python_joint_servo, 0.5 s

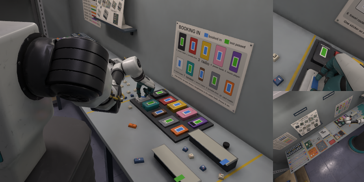R joints 46 -5 45 -28 -67 67, 663 -230 45, 7 17 -98, 58 -81 -9, 10, tips 15 29 124, 15 64 125, 7 44 74, -10 40 66, -22 39 60. Torso joints 376. Base. Camera -338 -344 634, 86 13 -49, 15 -99 1
arm.servo_j([0.800, -0.093, 0.779, -0.495, -1.166, 1.167])
arm.gripper.move(0.010)
arm.move_thumb(0.015, 0.029, 0.124)
arm.move_index(0.015, 0.064, 0.125)
arm.move_middle(0.007, 0.044, 0.074)
arm.move_ring(-0.010, 0.040, 0.066)
arm.move_little(-0.022, 0.039, 0.060)
torso.move(0.376)
base.move(0.000, 0.000, 0.000)

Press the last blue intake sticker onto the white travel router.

arm.servo_j([0.935, -0.041, 0.575, -0.274, -1.191, 1.112])
arm.move_index(0.016, 0.064, 0.125)
arm.move_middle(0.006, 0.043, 0.074)
